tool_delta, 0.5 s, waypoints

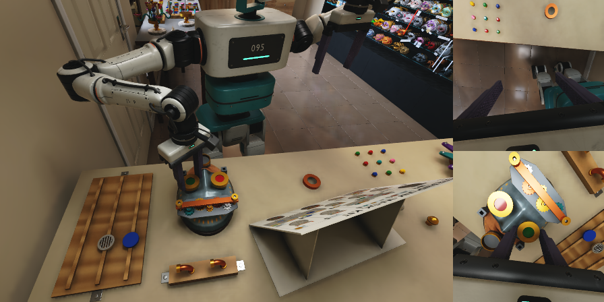R -88 505 386, 0 100 0, -68 0 -73, 53. L 377 296 726, 0 100 0, -93 0 -38, 128. Base. Camera 610, 3 70 71, 100 -4 0

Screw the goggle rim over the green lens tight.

R501500500500500562494 L500500500 B500500500
